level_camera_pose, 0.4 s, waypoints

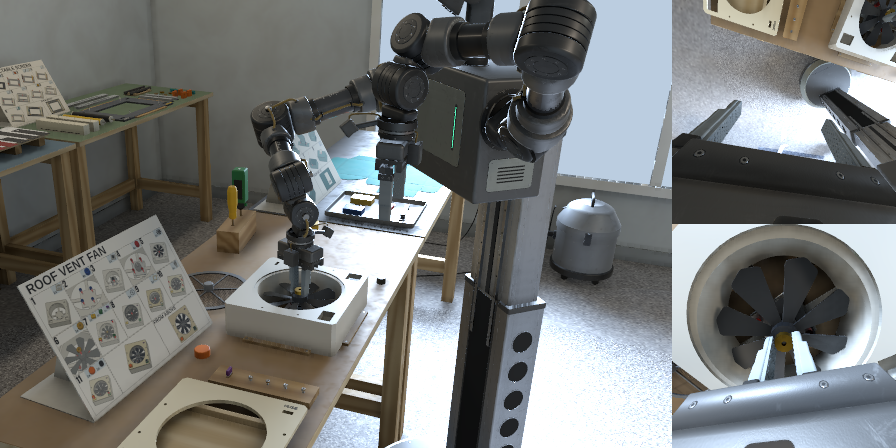R -64 793 1525, 0 100 1, 79 0 -61, 23. L 114 422 1154, 0 100 0, 28 0 96, 110. Base. Camera 878, 1 38 93, 100 -3 0
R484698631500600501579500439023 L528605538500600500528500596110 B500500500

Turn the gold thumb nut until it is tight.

R484698631500600501597500474037 L529605538
